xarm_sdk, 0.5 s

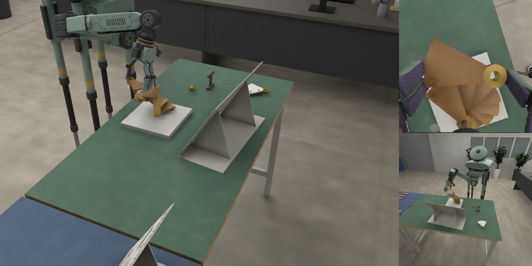R 602 -264 216, -4 -36 -93, -100 7 1, 104. Base. Camera 1628 -1173 947, -50 64 -58, 78 62 1
arm.set_servo_cartesian([602.1, -264.2, 215.9, 179.4, -21.2, -94.0])
arm.set_gripper_position(737)
base.move(0.0, 0.0, 0.0)

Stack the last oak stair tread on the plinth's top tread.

arm.set_servo_cartesian([645.1, -181.6, 234.9, 179.9, -21.8, -109.2])
arm.set_gripper_position(658)
base.move(0.1, -0.2, 0.0)
